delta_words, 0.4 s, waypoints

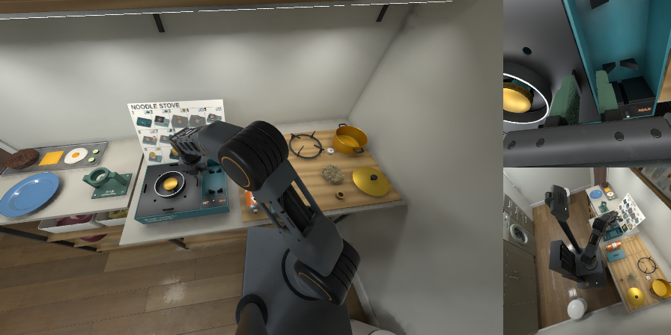R -219 590 380, 0 100 0, 100 0 8, 24. Base. Camera 715, 0 82 57, 100 0 0

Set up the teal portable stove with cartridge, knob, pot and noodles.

R right 143 down 12 away 59 cw 13
